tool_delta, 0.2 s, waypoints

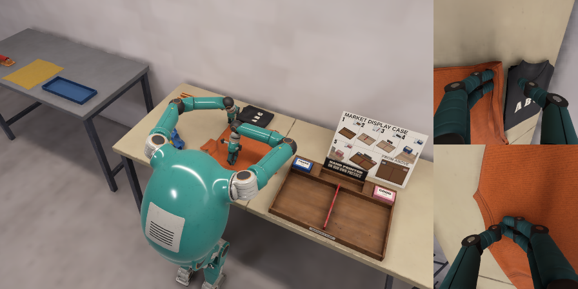R 68 1360 1209, -11 97 -21, 47 24 85, 0, tips 0 -4 145, 12 3 145, -12 2 146. L 109 1336 1568, 24 87 43, 43 -50 76, 40, tips 0 29 145, 12 -28 147, -12 -28 147. Base. Camera 2176, -1 71 71, 100 1 0

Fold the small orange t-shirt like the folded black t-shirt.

R501492504500500500500t500507497i500496498m500494498 L500500500t500500500i500500500m500501500 B500500500
